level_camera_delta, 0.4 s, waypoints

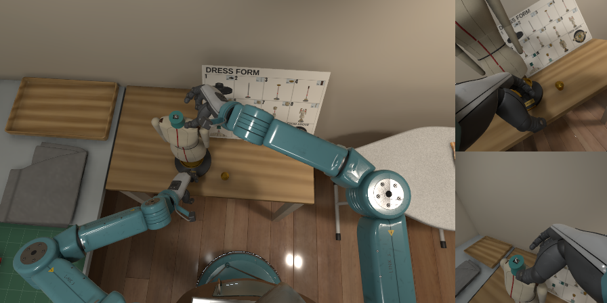R -106 681 343, -70 71 -4, -6 1 100, 36, tips 15 12 124, 15 81 125, 7 43 71. L -125 985 205, 25 97 -1, -7 1 -100, 53, tips 15 -13 124, 24 -80 125, 6 -81 125. Base. Camera 1095, -1 95 33, 100 1 0

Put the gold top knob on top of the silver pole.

R555454500500501501501t500499500i500500500m500500502 L592494548505530524493t500494500i500503500m500504500 B500501500
